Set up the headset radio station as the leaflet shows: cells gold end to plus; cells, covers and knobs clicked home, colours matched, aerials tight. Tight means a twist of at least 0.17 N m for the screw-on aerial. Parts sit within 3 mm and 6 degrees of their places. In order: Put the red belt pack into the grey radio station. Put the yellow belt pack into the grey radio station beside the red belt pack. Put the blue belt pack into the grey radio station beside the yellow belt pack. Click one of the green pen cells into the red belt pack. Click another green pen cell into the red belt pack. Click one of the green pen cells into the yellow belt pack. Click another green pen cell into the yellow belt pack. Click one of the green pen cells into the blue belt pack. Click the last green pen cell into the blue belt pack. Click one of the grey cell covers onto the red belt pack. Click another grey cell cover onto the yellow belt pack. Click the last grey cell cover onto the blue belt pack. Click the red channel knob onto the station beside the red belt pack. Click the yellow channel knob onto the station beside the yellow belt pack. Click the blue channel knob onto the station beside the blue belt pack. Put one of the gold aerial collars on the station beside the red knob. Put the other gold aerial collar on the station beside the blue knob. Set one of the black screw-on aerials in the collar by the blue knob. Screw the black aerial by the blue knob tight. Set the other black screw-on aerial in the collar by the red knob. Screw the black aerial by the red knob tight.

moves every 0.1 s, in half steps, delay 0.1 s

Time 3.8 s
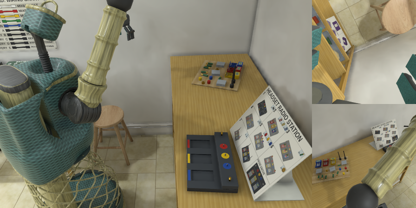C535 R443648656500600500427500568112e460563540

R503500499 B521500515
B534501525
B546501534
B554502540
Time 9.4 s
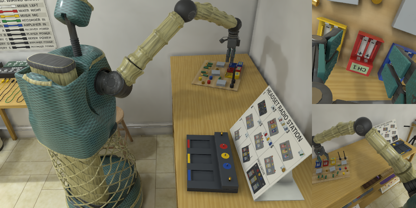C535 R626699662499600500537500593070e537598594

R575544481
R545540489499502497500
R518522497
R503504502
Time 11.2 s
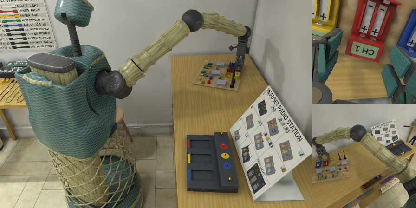C535 R637710660500600500539500592070e544609596

R497524501e507510500
R497522501e508510498
R498516499
hold
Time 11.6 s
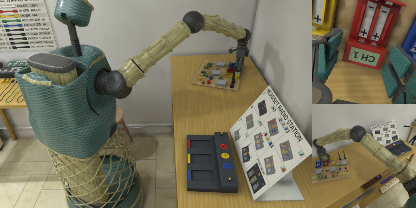C535 R636715660499600500539500592070e545611597

hold
R499496502500500500478
hold
hold
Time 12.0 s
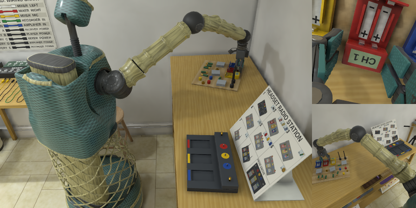C535 R637715660499600500539500592056e545611597

R497500501
hold
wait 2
R498482499
R498462499
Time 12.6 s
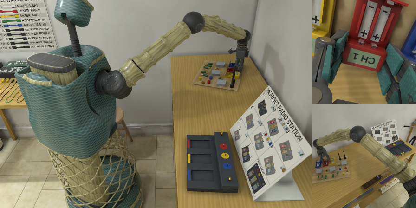C535 R636715660499600500539500592056e545611596

R499430502
R497404501
R498386499
R498378496
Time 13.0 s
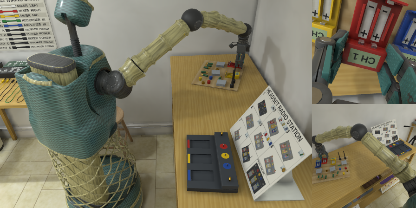C535 R636699660500600501539500592056e541604595

R490380485e477456475
R482392467498500499500e475446460
R466424434498498499500e468434435
R453458406
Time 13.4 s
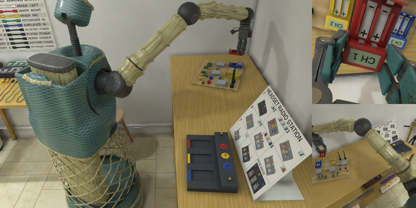C535 R634675654500600500539499592056e535592585

R445486392500496500500
R443500391499494502500
R443508391499494502500
R445512392499494502500e463458405
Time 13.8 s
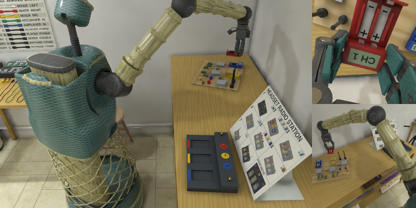C535 R623673632501600501536499593056e526577564

R443512391499494502500e462464406
R443514391499494502500e446456446
R443514391497494501500e425444494
R442512393497494501500e419444525
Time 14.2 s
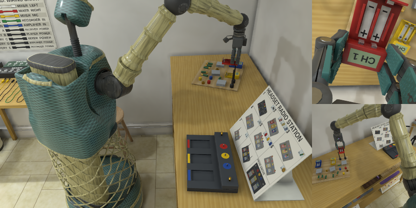C535 R611677608500600502532498595056e514567551

R440512392497494501500e420452539
R443510391e426460545
R446512390499496502500e433468552
R444514389499494502500e440474556
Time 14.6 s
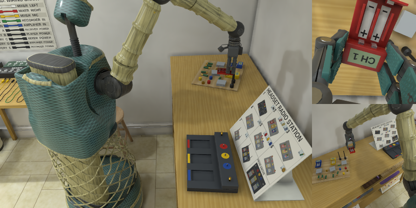C535 R599679584500600501528499596056e497558559

R445514392497494501500e451482557
R443512391497494501500e461488560
R445514392497494501500e470496561
R446514390497494501500e481502561
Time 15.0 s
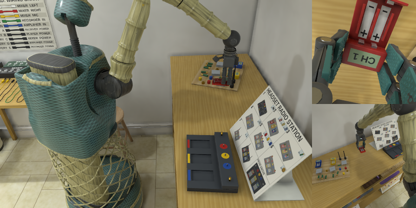C535 R587683560500600501524499597056e488555569

R445514392497494501500e494508559
R443512391497494501500e506512559
R445514392497494501500e518520557
R445514392499494502500e532526553
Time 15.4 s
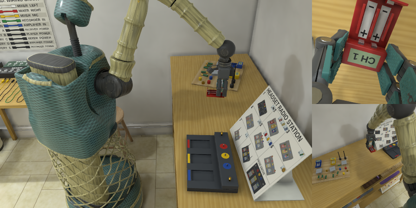C535 R576686536500600501519499598056e488557580

R445514392499494502500e537524533
R446514390497494501500e535516504
R444514389497494501500e538516490
R444514389497494501500e540514475
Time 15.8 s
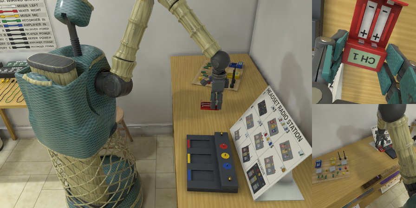C535 R564689513500600501515499599056e495561581

R445518392497496501500e546516469
R446522393499496502500e553520464
R449534399499496502500e561526459
R455544410e569534461
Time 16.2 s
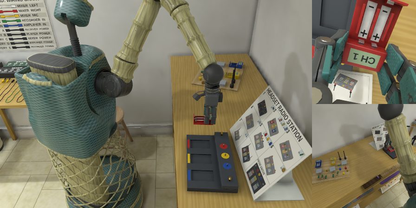C535 R553693490500600502511498599056e506564572

R467550437e558530464
R482546467e535518467
R491528488e518510480
Re506502494
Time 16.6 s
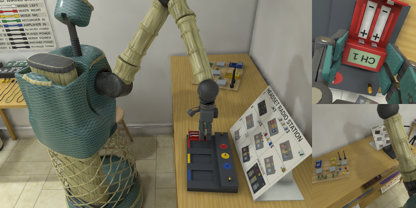C535 R547703478500600501510499599056e514568564

hold
hold
hold
hold
R500500500
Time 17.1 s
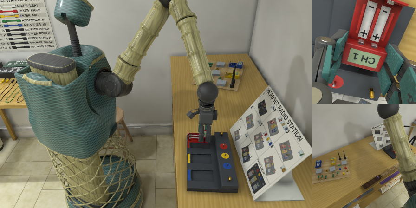C535 R547703478500600501511499599056e514568564

R501500498
hold
hold
hold
R506512501e511508497
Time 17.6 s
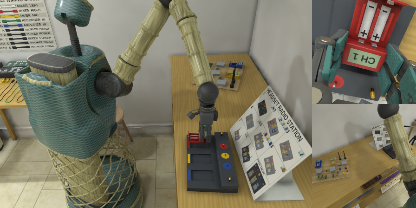C535 R547703478500600501511499599056e514568564

R516526500500498500500e530522501
R516532500e539532509
R509530501e531524502
R502522501e516512493
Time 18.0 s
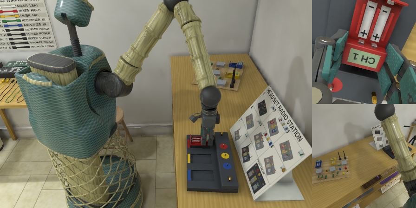C535 R550710478499600501510499600056e521574564

R498516499499500497500e508504491
R498514499
R499510502
R499508502
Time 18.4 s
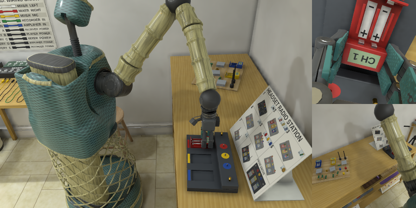C535 R550713478501600500509500600056e522574563

hold
hold
R498498499500500500512
hold
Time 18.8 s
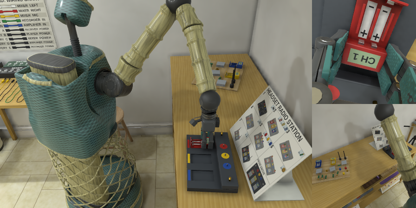C535 R550714478501600500510499600059e523574562

hold
R499500502
hold
hold
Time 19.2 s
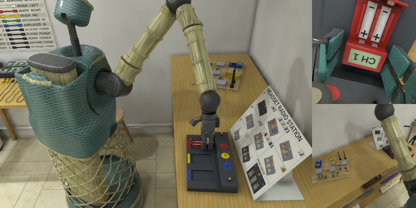C535 R550714478500600501510499600068e523575562

hold
R499480502
R499460502
R502432508e477486544
R507414520e470486564
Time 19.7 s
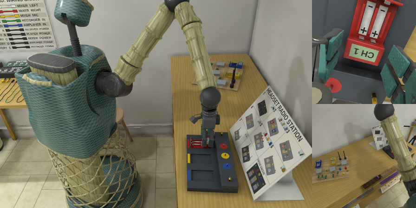C535 R550706478501600501510499600068e519573567

R526416552e465492586
R539432580500502500503e468502599
R549454600500504500500e472512604
R553472609500506500500e478518598
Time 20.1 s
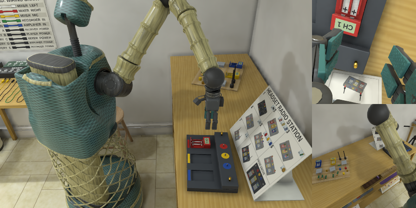C535 R558691494501600500511500599071e512572588

R555484613502506501500e478524594
R555488613502506501500e480526588
R553490612502508501500e478528582
R555488613503508499500e477528579
